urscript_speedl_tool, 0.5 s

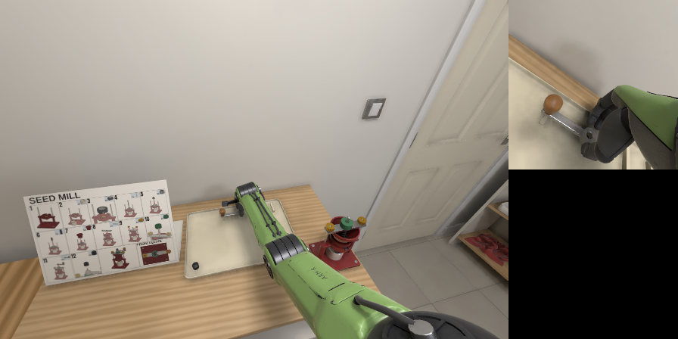R -60 694 618, 0 100 0, -21 0 98, 30, tips 15 24 124, 24 70 125, 7 69 125, -10 40 66. Base. Camera 1581, 0 61 80, 100 0 0

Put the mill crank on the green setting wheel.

speedl(in_tool([0.001, -0.001, 0.010, 0.00, 0.00, -0.02]), a=5)
rq_move(190)
set_thumb([0.000, 0.011, 0.000])
set_index([0.001, -0.010, -0.001])
set_middle([0.000, -0.010, 0.000])
set_ring([0.000, 0.000, 0.000])
set_base([0.000, 0.000, 0.000])
